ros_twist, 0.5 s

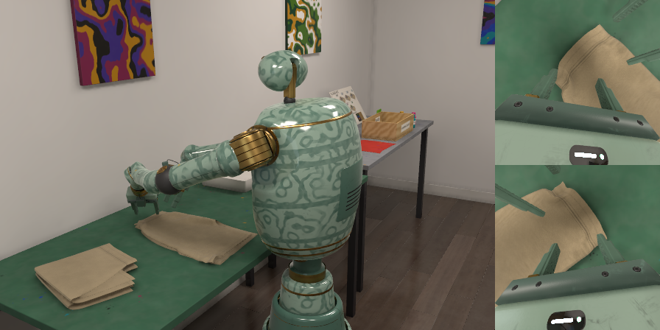R 648 -56 71, 23 46 -86, 90 -45 0, 71. L 664 63 69, 26 -42 -87, -86 -51 -1, 73. Base. Camera -674 1398 764, 52 -81 -27, -84 -54 -3

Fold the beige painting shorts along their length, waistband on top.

right_twist: {linear: {x: 0.000, y: 0.001, z: 0.000}, angular: {x: -0.01, y: 0.01, z: 0.04}}
right_gripper: {position: 0.075}
left_twist: {linear: {x: -0.012, y: 0.001, z: 0.001}, angular: {x: 0.01, y: 0.02, z: -0.18}}
left_gripper: {position: 0.073}
cmd_vel: {linear: {x: 0.000, y: 0.000}, angular: {z: 0.000}}
